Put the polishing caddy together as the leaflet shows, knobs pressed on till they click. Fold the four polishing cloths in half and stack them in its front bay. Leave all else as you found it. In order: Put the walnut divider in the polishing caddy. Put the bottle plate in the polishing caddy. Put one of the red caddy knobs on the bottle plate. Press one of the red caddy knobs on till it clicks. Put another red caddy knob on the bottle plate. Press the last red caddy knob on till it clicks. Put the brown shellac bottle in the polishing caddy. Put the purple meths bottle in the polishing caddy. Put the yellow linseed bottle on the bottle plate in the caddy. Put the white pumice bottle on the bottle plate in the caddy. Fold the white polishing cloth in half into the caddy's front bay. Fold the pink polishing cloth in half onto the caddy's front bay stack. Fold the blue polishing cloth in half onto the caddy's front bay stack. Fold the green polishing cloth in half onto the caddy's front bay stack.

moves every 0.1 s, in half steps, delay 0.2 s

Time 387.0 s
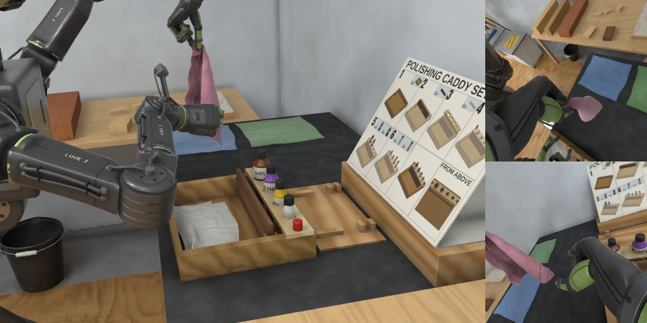C522 R470595560493543590600500507029t515516625i515577626m506544574r490540566l478539560e455590441 L465556595525597505589479461000t513462625i517448626m506455563r490457556l478458551e403510596

R496498500502500499500 L497498499497490499500
hold
L497498499
hold
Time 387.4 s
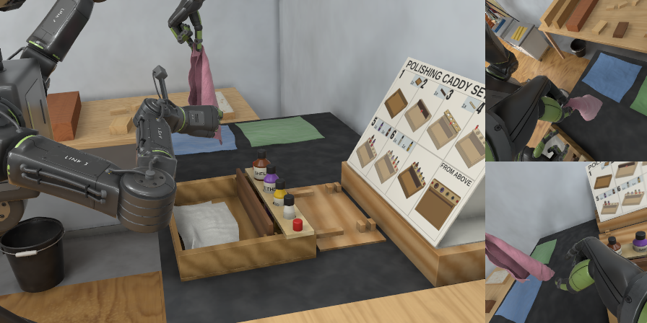C522 R469595560494542591600500507029t515516625i515577626m506544574r490540566l478539560e455592441 L465556595525597505592478468000t513462625i517448626m506455563r490457556l478458551e404510596

hold
hold
R500500500
hold
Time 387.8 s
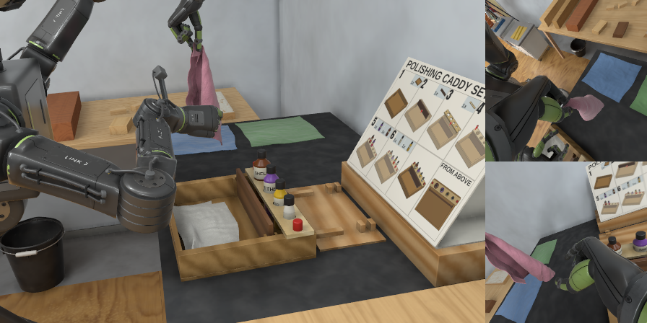C522 R469595560494542591600500507029t515516625i515577626m506544574r490540566l478539560e455592441 L465556595525597505592478468000t513462625i517448626m506455563r490457556l478458551e403510596

hold
R498498501
hold
hold
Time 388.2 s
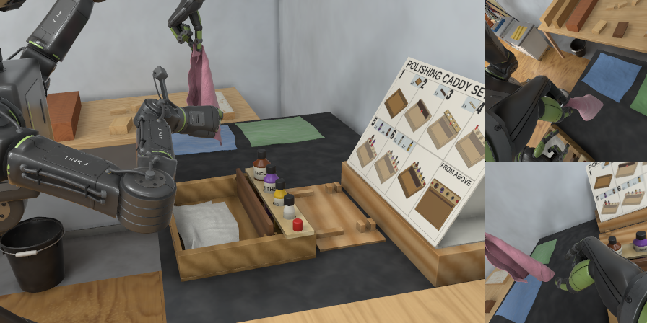C522 R470596560494542591600500507029t515516625i515577626m506544574r490540566l478539560e455592441 L465556595525597505592478468000t513462625i517448626m506455563r490457556l478458551e403510596

hold
hold
hold
hold
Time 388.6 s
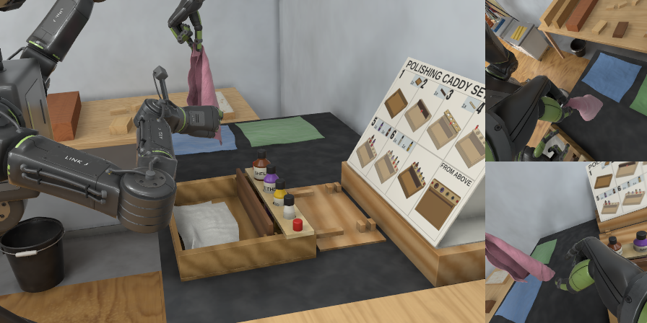C522 R470596560494542591600500507029t515516625i515577626m506544574r490540566l478539560e455592441 L465556595525597505592478468000t513462625i517448626m506455563r490457556l478458551e403510596

hold
hold
hold
hold
hold
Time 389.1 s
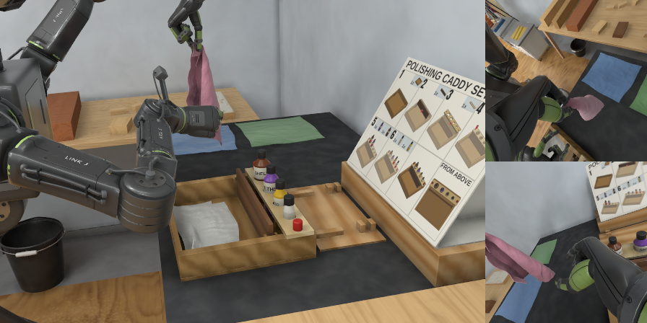C522 R470596560494542591600500507029t515516625i515577626m506544574r490540566l478539560e455592441 L465556595525597505592478468000t513462625i517448626m506455563r490457556l478458551e403510596

hold
hold
hold
hold
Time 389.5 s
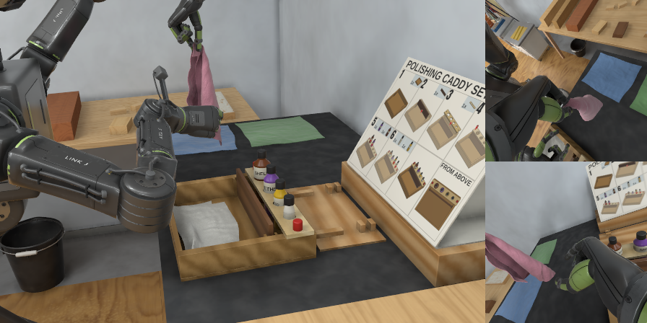C522 R470596560494542591600500507029t515516625i515577626m506544574r490540566l478539560e455592441 L465556595525597505592478468000t513462625i517448626m506455563r490457556l478458551e403510596

hold
R492496506500502500500t500504500i501495500
R487496510500504500500t500505500i501494500
R483498516500504500500t500505500i500494500e506500524
R482498519500506500500t500505500i500494500 Le501498493
R480496519500506500500t500505500
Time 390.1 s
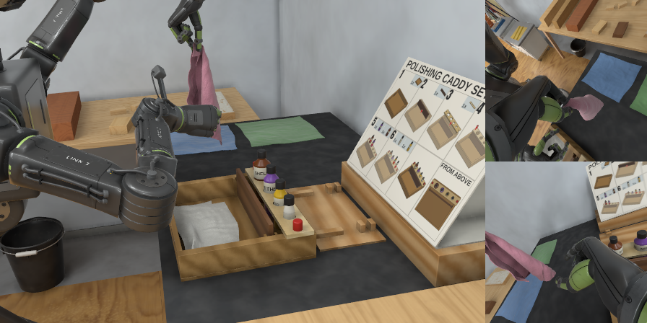C522 R468595562496542591600500505023t515520625i515573626m506544574r490540566l478539560e455592444 L465556595525597505592478468000t513462625i517448626m506455563r490457556l478458551e403510596

R478496520500506500500t500502499i500496499
R476496521500506500500t500507498i500492498m500500498r500500498l500501498
R475496524500508500500t500501500i499500500m500499500r500499500l501500500
R475496524500508500500m500500501r500500501
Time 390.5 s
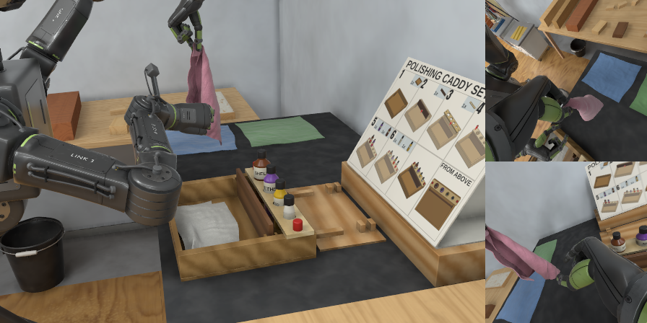C522 R464595566499542591600500500016t515525624i515567625m506544574r490540566l478539560e456594452 L465556595525597505592478468000t513462625i517448626m506455563r490457556l478458551e403510595

R477496523500506500500i500504501r500500501l500500501
R479496522500506500500
R478496520500506500500e498498542
R480496519500506500500e499496538
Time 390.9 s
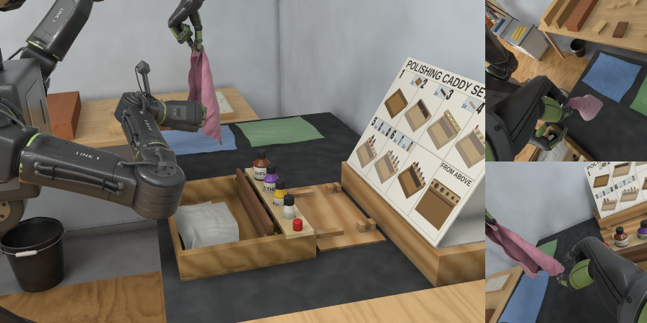C522 R460594572504542591600500495015t515526624i515568626m506544574r490540566l479539560e456595461 L465556595525597505592478468000t513462625i517448626m506455563r490457556l478458551e403510595

R481494517500506500500
R482496514500506500500
R486498513
R491498508500502500500
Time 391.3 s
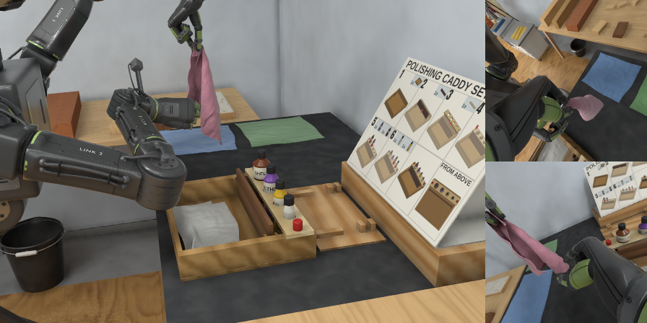C522 R456594576508542590600501491015t515526624i515568626m506544575r490540566l478539560e455595469 L465556595525597505592478468000t513462625i517448626m506455563r490457556l478458551e403510595

hold
hold
hold
hold
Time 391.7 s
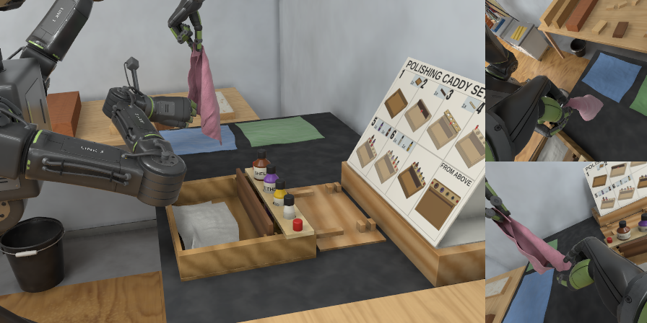C522 R455594578509542590599501489015t515526624i515568626m506544575r490540566l478539560e455595471 L465556595525597505592478468000t513462625i517448626m506455563r490457556l478458551e403510595

R499498503
R498498512
R498500516
R497500519
R498500520
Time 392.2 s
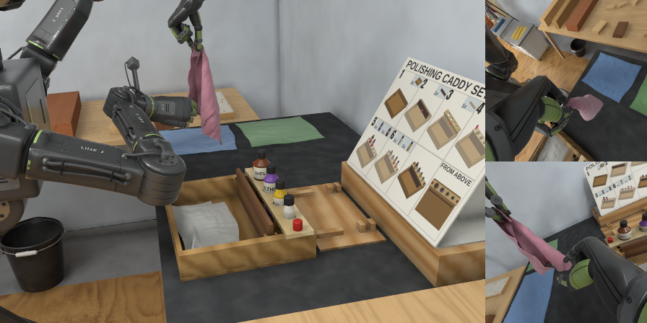C522 R455594579509542590599501489015t515526624i515568626m506544575r490540566l478539560e455596473 L465556595525597505592478468000t513462625i517448626m506455563r490457556l478458551e403510595

R499500522e498494520
R499500522
R499500522
R498500520
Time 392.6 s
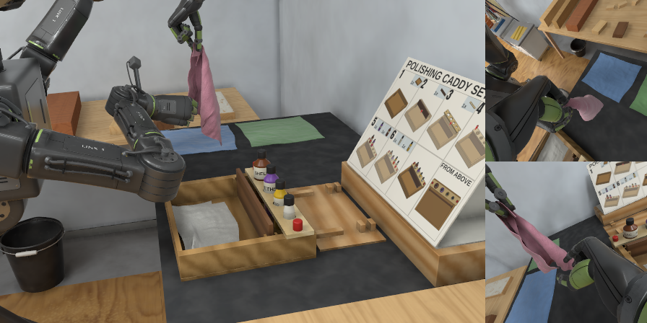C522 R455595584509542590599500489015t515526624i515568626m506544575r490540566l478539560e454595477 L465556595525597505592478468000t513462625i517448626m506455563r490457556l478458551e403510595

R498500520
R498500516
R499500513
hold
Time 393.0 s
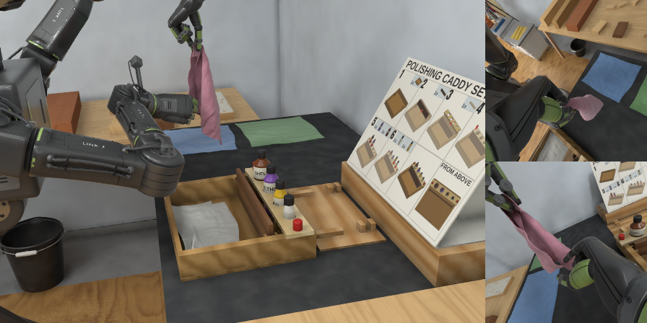C522 R455595590509542590599501489015t515526624i515568626m506544575r490540566l478539560e453595482 L465556595525597505592478468000t513462625i517448626m506455563r490457556l478458551e403510595

hold
hold
hold
hold
R498496496
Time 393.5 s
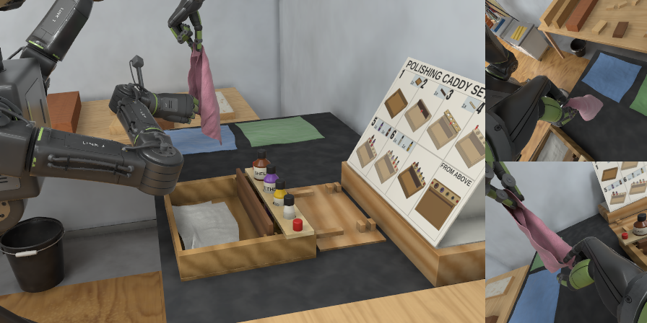C522 R455595591509542590599501489015t515526624i515568626m506544575r490540566l478539560e452595482 L465556595525597505592478468000t513462625i517448626m506455563r490457556l478458551e403510595

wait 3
R495498504t500506500i500494500e502488506
R491500508e504482509
R488500512t500506500i500494500e502482514
R489500511t500504500i501493500e502480514
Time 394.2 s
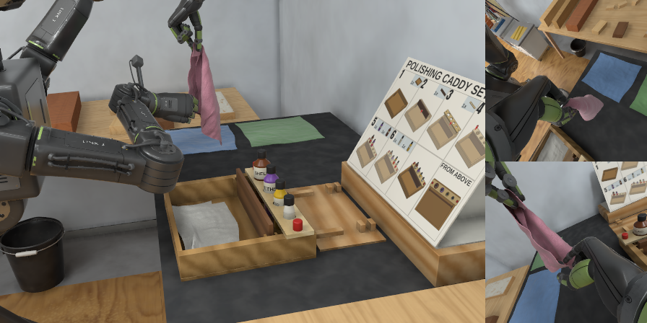C522 R454595592509542590599500489009t515530624i515564626m506544575r490540566l478539560e453593483 L465556595525597505592478468000t513462625i517448626m506455563r490457556l478458551e403510595

Rt500504500i501494500
Rt500504500i501493500
Rt499505500i500493500
Rt500505500i501493499
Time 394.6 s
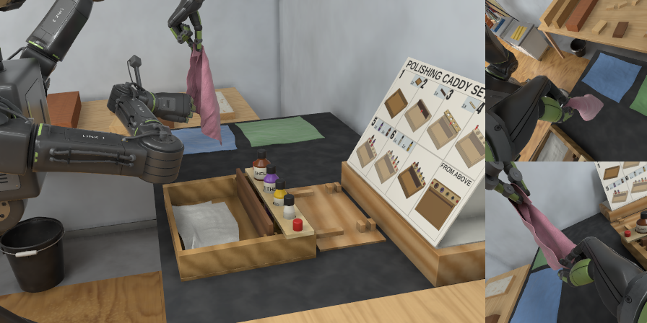C522 R453596594510542590599501489000t515535625i516557626m506544575r490540566l478539560e453591485 L465556595525597505592478468000t513462625i517448626m506455563r490457556l478458551e403510595

Rt500505500i501493498
Rt500505500i501495499
Rt500506500i500498500
Rt501508498i501494498m500500499r500500499
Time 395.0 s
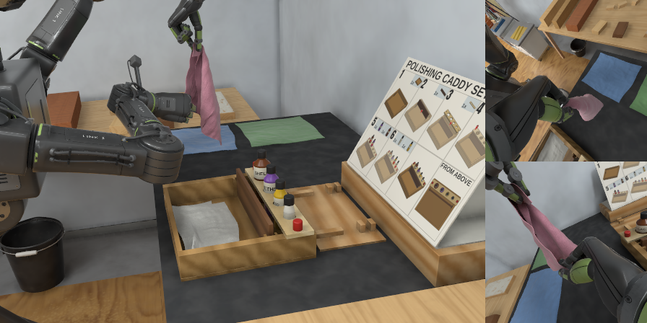C522 R453596594509542590599501489000t515537626i517551625m506544575r490540566l478539560e453591485 L465556595525597505592478468000t513462625i517448626m506455563r490457556l478458551e403510595

Rt501512496i502488496m500500497r500500497l501500498
Rt502514494i503485494
Ri502486495m500500497r500500497l501501497
Rt501515495i501486495m500500497r500500497
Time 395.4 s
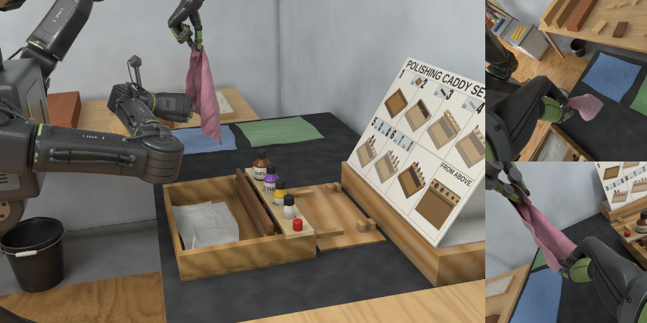C522 R453596594509542590599501489000t515538625i518550625m506544572r490540564l479539558e453591485 L465556595525597505592478468000t513462625i517448626m506455563r490457556l478458551e403510595

Rm500500497r500500497l501500498
Rm500500497r500500497l500500498
Rm500500497r500500497l500500498
Rm500500497l500500498
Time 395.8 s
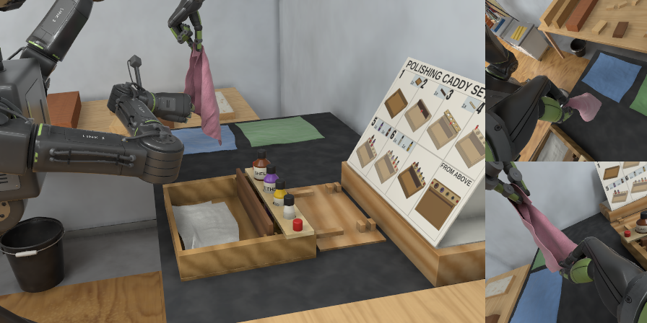C522 R453596594509542590599501489000t513539625i520548625m506544568r490540561l479540555e453591485 L465556595525597505592478468000t513462625i517448626m506455563r490457556l478458551e403510595

Rm500500497r500501497l500501498
Rm500500497l500501498
Rl500501498
Rm500501498r500501499
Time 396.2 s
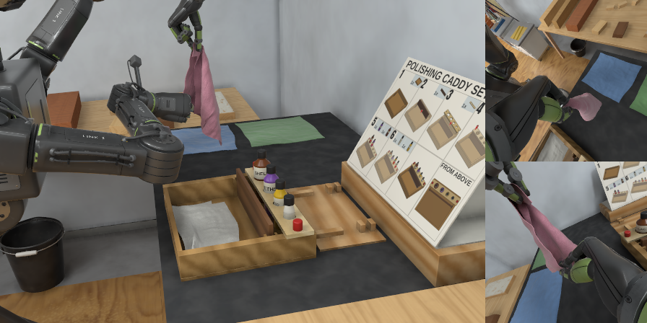C522 R453596594509542590599501489000t513539625i520548625m506544564r490541557l478541552e453591485 L465556595525597505592478468000t513462625i517448626m506455563r490457556l478458551e403510595

Rl500501499
Rr499501499
Rr499501499
R499496494r500502499
R502494488499498498500
R506490482497498499500r500501500
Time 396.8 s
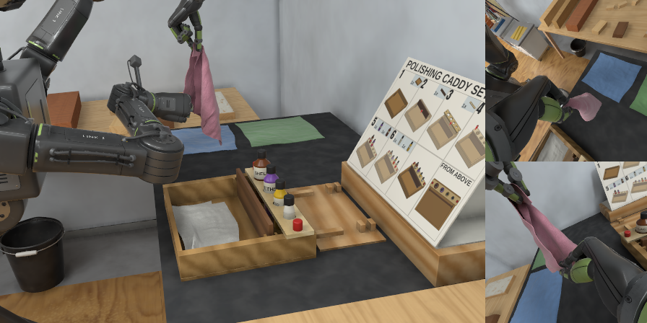C522 R453596593509542590599501489000t513539625i520548625m506545563r490542556l478542551e453591485 L465556595525597505592478468000t513462625i517448626m506455563r490457556l478458551e403510595

R506490478496498500500
R507490475496496500500
R508488473496496502500
R507486471494496502500
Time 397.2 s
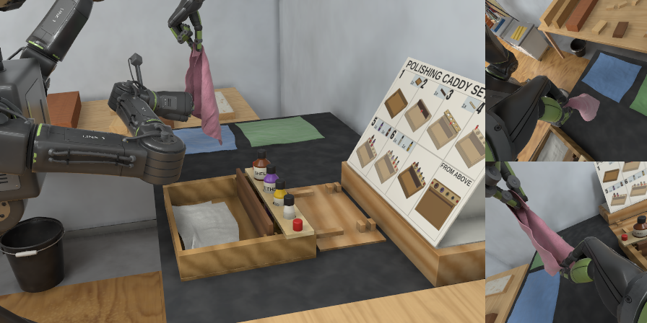C522 R455594589508545589600500491000t513539625i520548625m506545563r490543556l478542551e455589481 L465556595525597505592478468000t513462625i517448626m506455563r490457556l478458551e403510595

R507488471494496501500e512480471
R509488470496496500500
R509488470496496500500
R510488472494494501500
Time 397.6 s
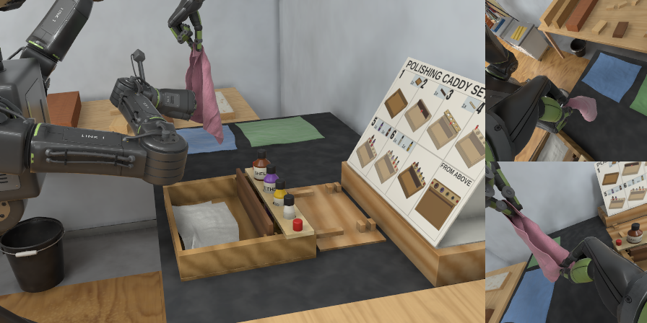C522 R457592583505548587600500494000t513539625i520548625m506545563r490543556l478542551e457586474 L465556595525597505592478468000t513462625i517448626m506455563r490457556l478458551e403510595

R510486472494494501500
R508488473496496500500
R504490474496496500500
R506490478e505484476
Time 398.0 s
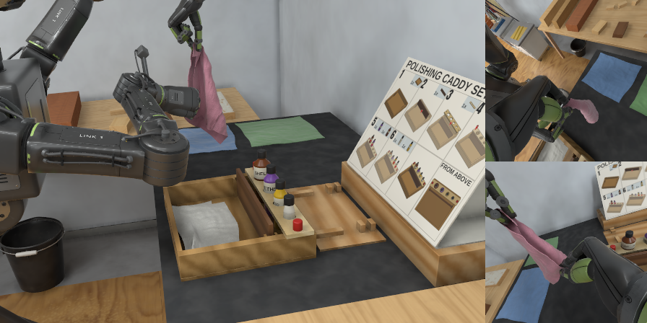C522 R459590578502552585600500498000t513539625i520548625m506545563r490543556l478542551e459584468 L465556595525597505592478468000t513462625i517448626m506455563r490457556l478458551e403510595

R507490480496498502500e504486479
R503492486e503492486
hold
R498498496
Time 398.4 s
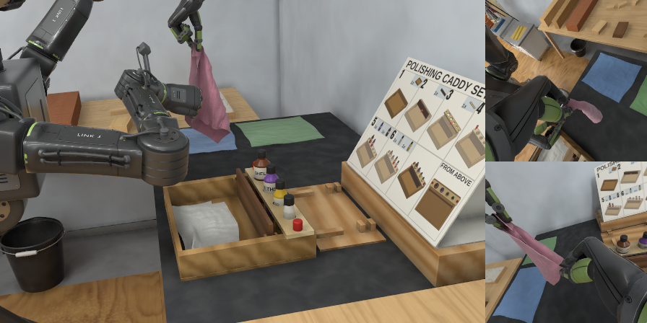C522 R460589574500554584600501499000t513539625i520548625m506545563r490543556l478542551e459582464 L465556595525597505592478468000t513462625i517448626m506455563r490457556l478458551e403510595

hold
hold
hold
hold
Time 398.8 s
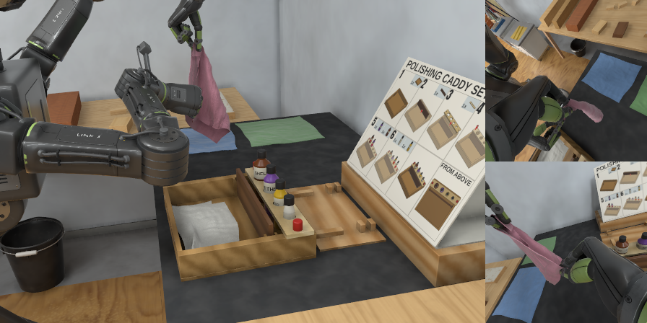C522 R460589574500554584600501499000t513539625i520548625m506545563r490543556l478542551e459581464 L465556595525597505592478468000t513462625i517448626m506455563r490457556l478458551e403510595

hold
hold
R499494498497498499500 L496500502
R500488496495494498500 L496504502
R502482495493494499500 L497506503500502500500
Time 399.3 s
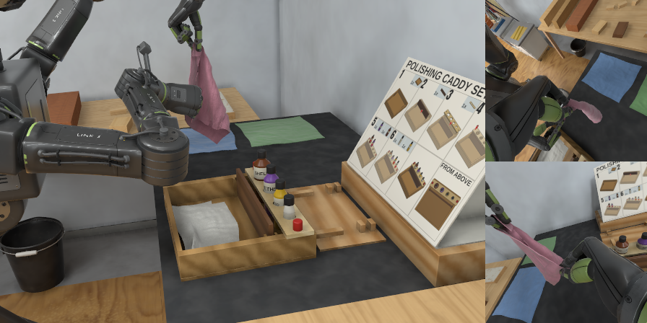C522 R460589574500554584600501500000t513539625i520548625m506545563r490543556l478542551e460581464 L465556595525597505592478468000t513462625i517448626m506455563r490457556l478458551e403510595

R504482494491494499500 L497508503
R504482494490494498500 L495508504
R503480492490492498500 L496510506502502499500
R503480492490492498500 L496510506
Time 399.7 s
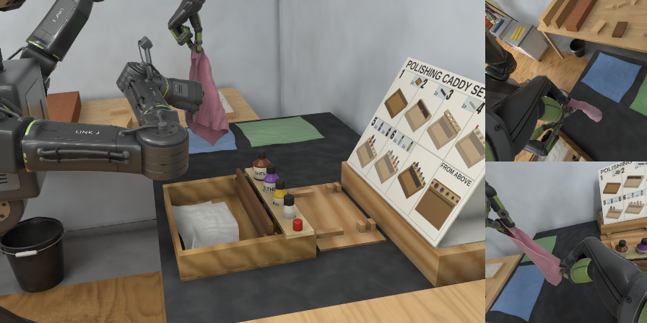C522 R461586573497559580600500504000t513539625i520548625m506545563r490543556l478542551e460577463 L465558596525597505592478467000t513462625i517448626m506455563r490457556l478458551e403510597

R503478492488492498500 L496510506501502502500e504510514
R503476492488490498500 L496510506e505512517
R503476492488490498500 L497512508500502500500e503512518
R503476492488490498500 L497512508
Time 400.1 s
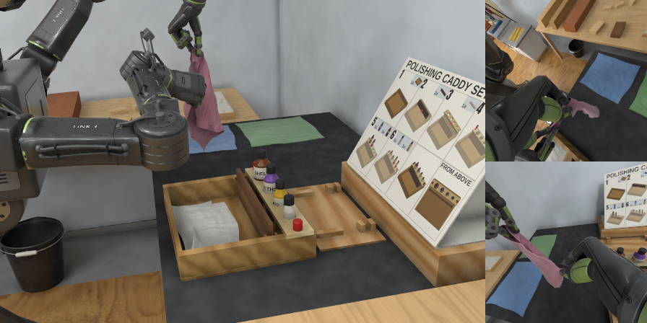C522 R462582571494566575599498510000t513539625i520548625m506545563r490543556l478542551e461571461 L464561598525597505591478465000t513462625i517448626m506455563r490457556l478458551e403512600

R503476492488490498500 L494512507502502499500
R503474492488492497500e498466501 L494510507502504499500
R503476492488492497500e498466496 L496510506
R503476492487490499500 L496510506
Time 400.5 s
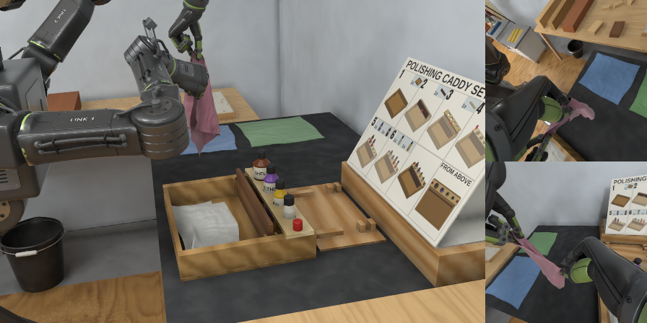C522 R463578570489572568598498517000t513539625i520548625m506545563r490543556l478542551e460564461 L464564600525597506591478464000t513462625i517448626m506455563r490457556l478458551e402513602

R505476491487490499500 L497512508501502502500
R503478492488492498500 L497512508
R501480493490492498500 L496510506502502499500
R501480493490492498500 L496510506
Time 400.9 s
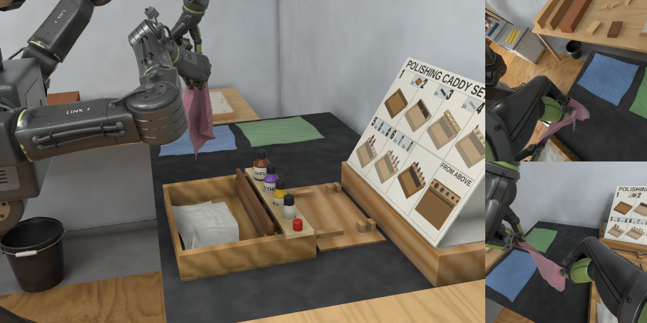C522 R464574568486579560597499524000t512539625i520548625m506545563r490543556l478542551e460559461 L463567602525597505590479462000t513462625i517448626m506455563r490457556l478458551e402514604

R503480492490492498500 L494508507500502500500
R501480493490492498500 L496508506500502500500
R502482495491492499500 L498508505
R501484493493494499500 L497508503502502499500
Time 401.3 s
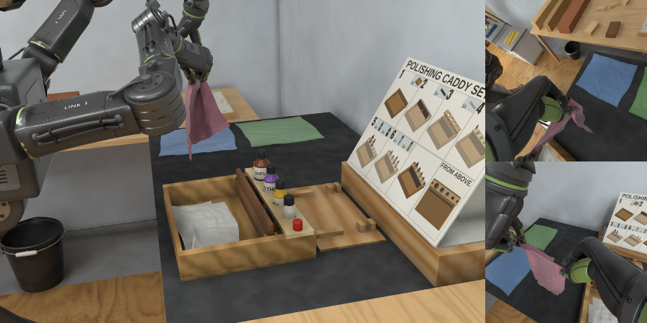C522 R465570567484583553595499530000t512540625i520548625m506545563r490543556l478542551e459555462 L463569603525597505590479461000t513462625i517448626m506455563r490457556l478458551e401514606

R503486492495496498500 L497506503
R501490493497498499500
R499494494 L496498502
R500496496500500500500
